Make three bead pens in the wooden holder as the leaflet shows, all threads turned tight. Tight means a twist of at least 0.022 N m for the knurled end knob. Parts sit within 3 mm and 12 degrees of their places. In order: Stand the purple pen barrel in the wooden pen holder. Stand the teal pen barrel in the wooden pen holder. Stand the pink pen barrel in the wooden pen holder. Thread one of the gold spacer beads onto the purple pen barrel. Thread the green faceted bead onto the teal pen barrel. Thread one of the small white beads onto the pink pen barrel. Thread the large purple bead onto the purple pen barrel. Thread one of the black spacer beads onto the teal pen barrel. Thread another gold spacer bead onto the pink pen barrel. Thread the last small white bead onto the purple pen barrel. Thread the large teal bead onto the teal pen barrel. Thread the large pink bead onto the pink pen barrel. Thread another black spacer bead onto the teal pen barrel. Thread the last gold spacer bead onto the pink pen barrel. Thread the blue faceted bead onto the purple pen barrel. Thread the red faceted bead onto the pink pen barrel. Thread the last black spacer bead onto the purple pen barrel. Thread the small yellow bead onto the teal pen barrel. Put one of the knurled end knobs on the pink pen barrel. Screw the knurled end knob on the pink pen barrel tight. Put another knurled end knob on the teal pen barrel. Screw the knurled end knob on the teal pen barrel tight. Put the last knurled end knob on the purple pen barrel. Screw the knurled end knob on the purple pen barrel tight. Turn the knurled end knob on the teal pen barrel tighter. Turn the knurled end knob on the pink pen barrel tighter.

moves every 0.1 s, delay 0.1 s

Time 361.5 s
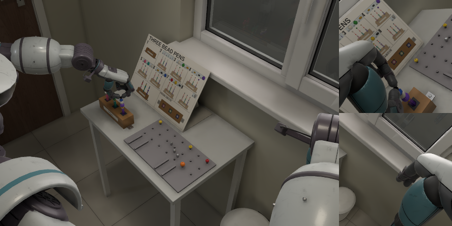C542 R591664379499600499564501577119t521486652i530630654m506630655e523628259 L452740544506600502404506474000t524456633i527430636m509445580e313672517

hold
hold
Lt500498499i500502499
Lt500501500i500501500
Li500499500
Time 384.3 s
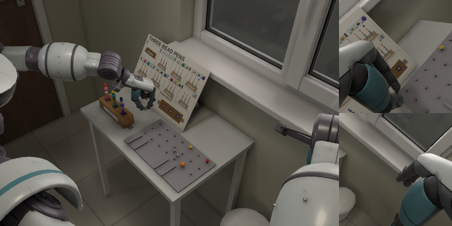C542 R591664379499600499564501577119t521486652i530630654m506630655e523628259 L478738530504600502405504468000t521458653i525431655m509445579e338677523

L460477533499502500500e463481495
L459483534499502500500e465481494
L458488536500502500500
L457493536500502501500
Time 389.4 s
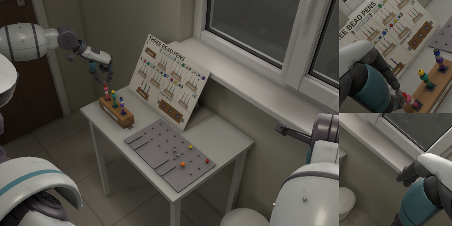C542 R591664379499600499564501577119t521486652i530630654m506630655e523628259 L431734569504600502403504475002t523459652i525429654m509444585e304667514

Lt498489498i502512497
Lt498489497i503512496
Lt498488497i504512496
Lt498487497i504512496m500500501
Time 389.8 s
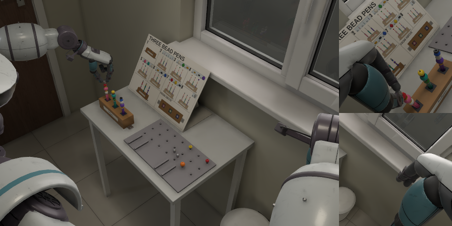C542 R591664379499600499564501577119t521486652i530630654m506630655e523628259 L431733568504600502403504475000t521458653i525431655m509444586e304667514

Lt499486497
Lt501486498i503512497
Lt502486498i502513497
hold
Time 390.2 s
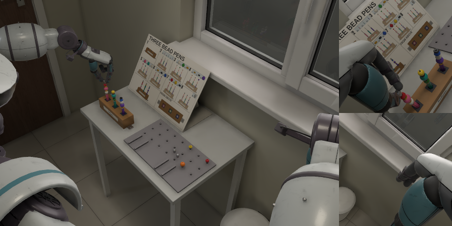C542 R591664379499600499564501577119t521486652i530630654m506630655e523628259 L431734568504600502403504475000t515455653i531432655m509444587e304667514

Lt497499500i502502499
Lt496502500i504498499
Lt496503500
Lt500505500i501495500
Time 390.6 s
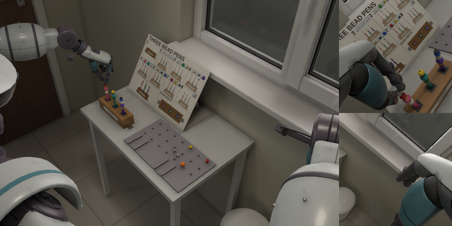C542 R591664379499600499564501577119t521486652i530630654m506630655e523628259 L431733568504600502403504475000t511452653i535436655m509444587e303667514

Lt505508500i495493500
Lt512508500i490492500
Lt513506500i489494500
Lt509501500i492500500
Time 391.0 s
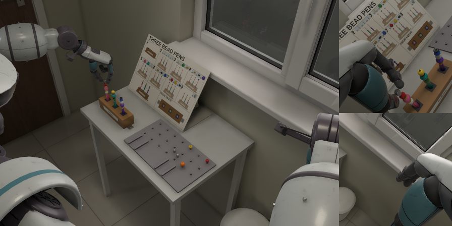C542 R591664379499600499564501577119t521486652i530630654m506630655e523628259 L431734569504600502403504475002t514459653i532428655m509444587e304667514

Lt505493499i497507499
Lt502488498i500513498
Lt499487497i502513497
hold
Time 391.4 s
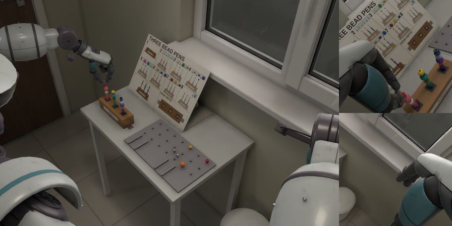C542 R591664379499600499564501577119t521486652i530630654m506630655e523628259 L431734569504600502403504475001t523458653i525430655m509444587e304667514

Lt498489497
Lt499488497i503512496
Lt499487497i504512496
Lt499486497
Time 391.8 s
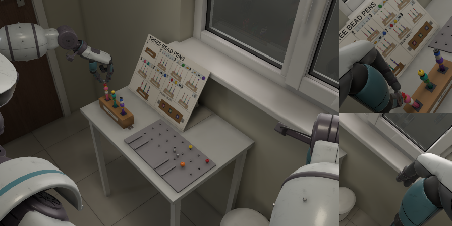C542 R591664379499600499564501577119t521486652i530630654m506630655e523628259 L431734568504600502403504475000t520457653i526431655m509444587e304667514

Lt499486497i503513496
Lt501486498
Li501513497
Lt498498500i503502500
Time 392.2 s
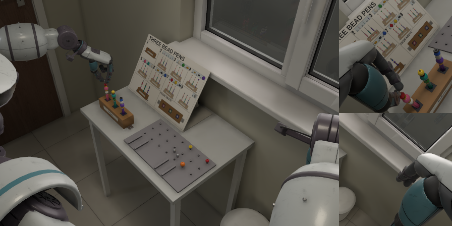C542 R591664379499600499564501577119t521486652i530630654m506630655e523628259 L431734568504600502403504475000t514453653i532434655m509444587e303667514

L500501500t496500500i504500500
Lt495502500i505498500
Lt498503500i503497500
Lt503506500i498494500
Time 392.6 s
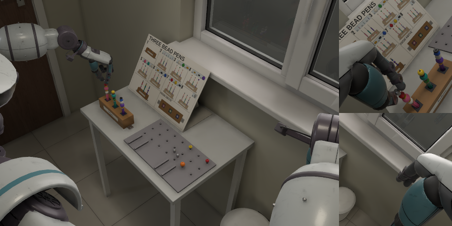C542 R591664379499600499564501577119t521486652i530630654m506630655e523628259 L431734568503600502403504475000t509453653i536435655m509444587e303667514

Lt509508500i491492500
Lt513508500i488493500
Lt511504500i490497500
Lt507497499i495504499
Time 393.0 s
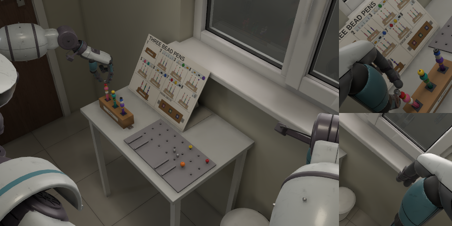C542 R591664379499600499564501577119t521486652i530630654m506630655e523628259 L431734568504600502403504475004t517460653i529427655m509444587e304667514

Lt503489498i499511498
Lt502486497i502514497
Lt498489498i502512497
Lt498489497
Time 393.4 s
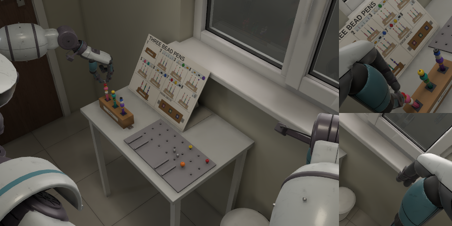C542 R591664379499600499564501577119t521486652i530630654m506630655e523628259 L431734568504600502403504475000t523458653i524430655m509444587e304667514

Li503512496
Lt498488497i504512496
Lt498487497i504512496
Lt498486497i503512496
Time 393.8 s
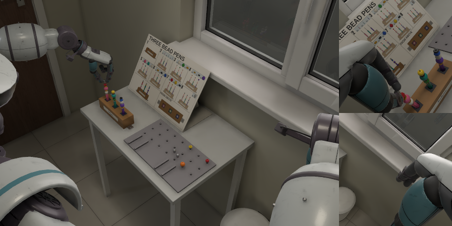C542 R591664379499600499564501577119t521486652i530630654m506630655e523628259 L431734568504600502403504475000t520457653i527431655m509444587e303667514

Lt500486498i502513497
hold
Lt503488498i500512496
Lt497499500i504500499
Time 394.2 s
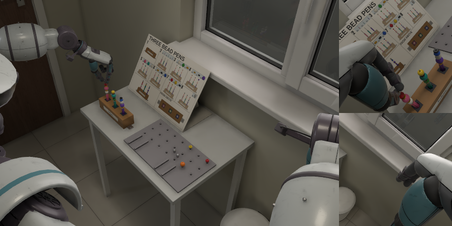C542 R591664379499600499564501577119t521486652i530630654m506630655e523628259 L431734568504600502403504475000t513452653i532435655m509444587e303667514

Lt495502500i506497500
Lt496505500i506493501
Lt500507500i501493501
Lt507508500i494492500
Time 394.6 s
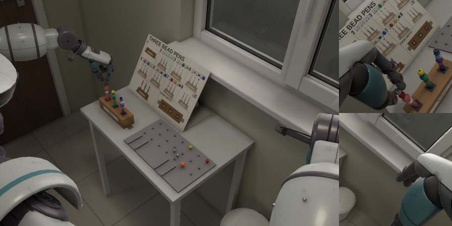C542 R591664379499600499564501577119t521486652i530630654m506630655e523628259 L431734568504600502403504475000t509452653i537434655m509444587e303667514

Lt512508500i489493500
Lt512506500i488495500
Lt508500500i493501500
Lt504492499i498508499
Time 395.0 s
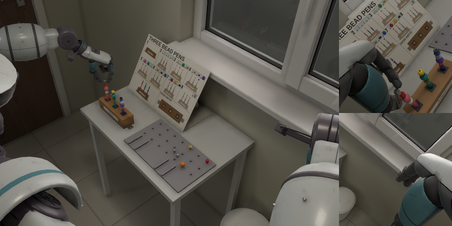C542 R591664379499600499564501577119t521486652i530630654m506630655e523628259 L431734568504600502403504475006t520461653i527426655m509444587e304667514

Lt502487498i501514498
Lt499488498i502513497
Lt498489497
L500501500
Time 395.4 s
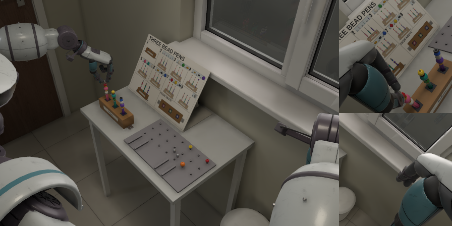C542 R591664379499600499564501577119t521486652i530630654m506630655e523628259 L431734568504600502403504475000t523458653i525430655m509444587e304667514

Lt499488497i503511496
Lt499487497i504512496
Lt499486497i504512496
Lt500486497i503512496
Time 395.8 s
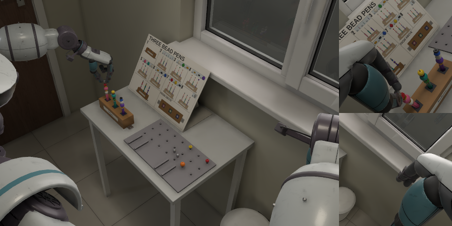C542 R591664379499600499564501577119t521486652i530630654m506630655e523628259 L431734568504600502403504475000t519457653i528431655m509444587e304667514

Lt501487498i501513496
Lt502487498
Lt497499500i502501500
Lt496501500i504498500
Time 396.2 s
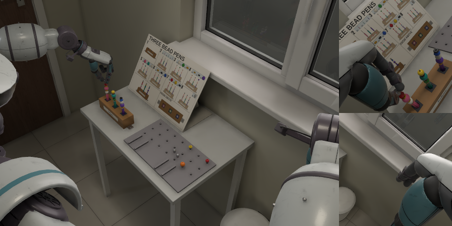C542 R591664379499600499564501577119t521486652i530630654m506630655e523628259 L431734568504600502403504475000t513451653i533436655m509444587e304667514

Lt496503500i506497500
Lt499505500i503495500
Lt504508500i497493500
Lt510509500i490492500
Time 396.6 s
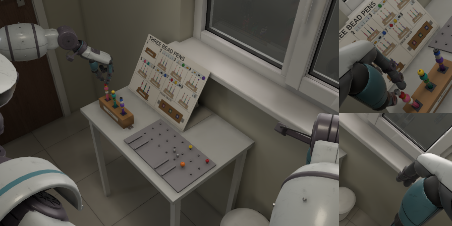C542 R591664379499600499564501577119t521486652i530630654m506630655e523628259 L431734568503600502403504475000t508453652i538434654m509444587e304667514

Lt513507500i488494500
Lt510502500i491499500
Lt506495499i496506499
Lt503488498i500512498
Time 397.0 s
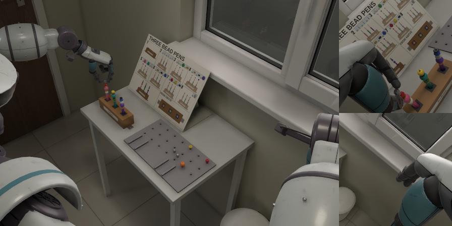C542 R591664379499600499564501577119t521486652i530630654m506630655e523628259 L431734568504600502403504475006t521462653i526426655m509444587e304667514

Lt501487498i501513498
Lt499489498i502512497
Lt498489497
Lt498488497i504511496
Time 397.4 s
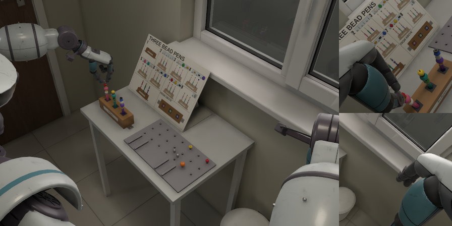C542 R591664379499600499564501577119t521486652i530630654m506630655e523628259 L431734568504600502403504475000t523458653i524431655m509444587e304667514

Lt498487497i504511496
Lt498486497i504512496
Lt499486497
Lt501486498i502512497
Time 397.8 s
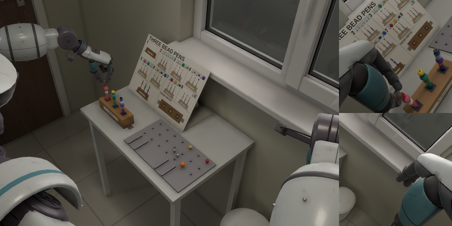C542 R591664379499600499564501577119t521486652i530630654m506630655e523628259 L431734568504600502403504475000t517456653i529432655m509444587e304667514

Li501512497
hold
Lt497501500i503500500
Lt495503500i505497500
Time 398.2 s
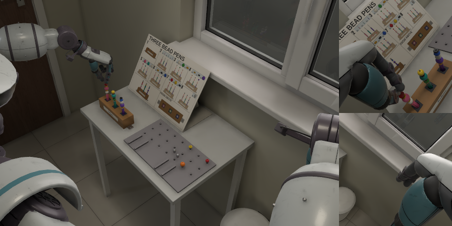C542 R591664379499600499564501577119t521486652i530630654m506630655e523628259 L431734568504600502403504475000t512450653i533437655m509444587e303667514

Lt496505500i504495500
L500501500t501507500i500493500
Lt508509500i493492500
Lt513508500i489492500
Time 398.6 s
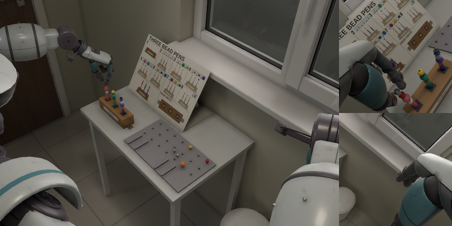C542 R591664379499600499564501577119t521486652i530630654m506630655e523628259 L431734568503600502403504475000t508454653i537434655m509444587e304667514

Lt511504500i489496500
Lt507498500i494502500
Lt503491499i498510499
Lt502487497i501514497
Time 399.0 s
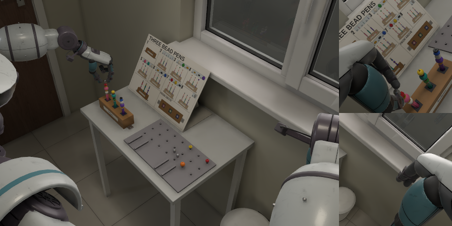C542 R591664379499600499564501577119t521486652i530630654m506630655e523628259 L431734568504600502403504475006t521461653i525426655m509444587e303667514

Lt499488498i502513497
hold
Lt498488497i503511496
Li503512496
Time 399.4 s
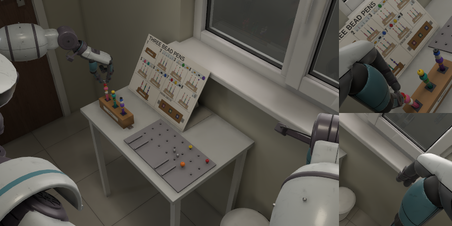C542 R591664379499600499564501577119t521486652i530630654m506630655e523628259 L431734568504600502403504475000t521457653i525431655m509444587e303667514

Lt498487497i504512496
Lt499486497i504512496
Li503513496
Lt502487498i502513497
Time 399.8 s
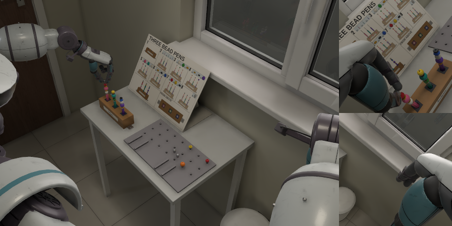C542 R591664379499600499564501577119t521486652i530630654m506630655e523628259 L431734568504600502403504475000t516455653i529432655m509444587e303667514

Lt503488498i500512497
Lt497499500i503501500
Lt494504501i505495501
L501500501t493506501i506492502
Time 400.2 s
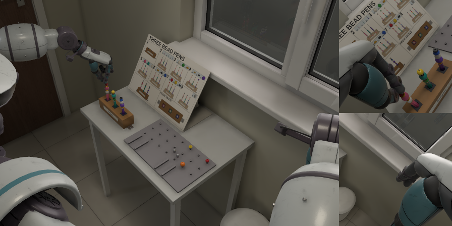C542 R591664379499600499564501577119t521486652i530630654m506630655e523628259 L431734568503600502403504475000t514448652i532441653m509444587e303667514

Lt498506500i502492501
Lt505507500i495492500
Lt511508500i489492500
Lt512507500i488494500
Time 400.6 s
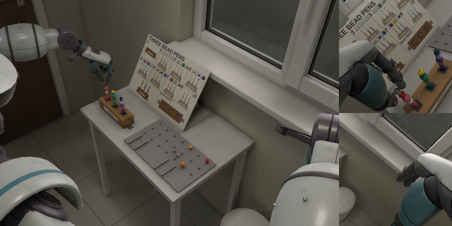C542 R591664379499600499564501577119t521486652i530630654m506630655e523628259 L431734569503600502403504475000t510456653i536431655m509444587e304667514

Lt509501499i492500499
Lt505493498i497507498
Lt503487498i501512498
Lt499487498i502513498
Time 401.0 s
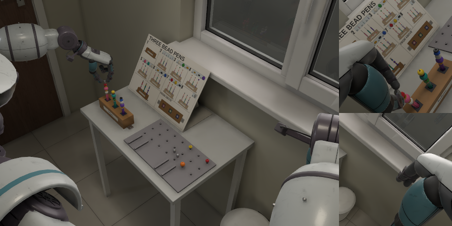C542 R591664379499600499564501577119t521486652i530630654m506630655e523628259 L431734569504600502403504475003t522460652i524428654m509444587e304667514

Li502512497
Li503512496
Lt499488497
Lt499487497i504512496
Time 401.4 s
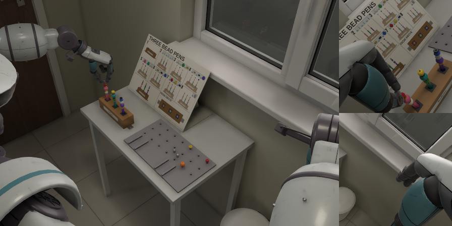C542 R591664379499600499564501577119t521486652i530630654m506630655e523628259 L431734568504600502403504475000t520458653i525431655m509444587e304667514

Lt499486497i504512496
Lt500486497
Lt501486497i502513496
hold
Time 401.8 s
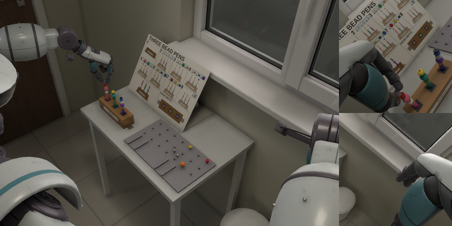C542 R591664379499600499564501577119t521486652i530630654m506630655e523628259 L431734568504600502403504475000t516455653i530432655m509444587e304667514

Lt498498500i503503500
Lt497501500i504499500
Lt495503500i505497500
Lt497504500i502496500
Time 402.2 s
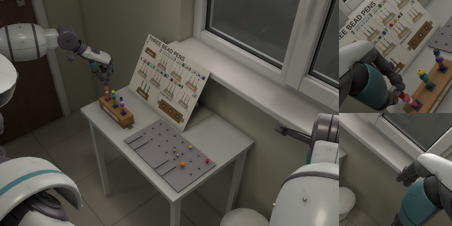C542 R591664379499600499564501577119t521486652i530630654m506630655e523628259 L431734568504600502403504475000t511452653i535436655m509444587e304667514

Lt502507500i497493500
Lt509508500i491492500
Lt513507500i488493500
Lt511503500i490498500
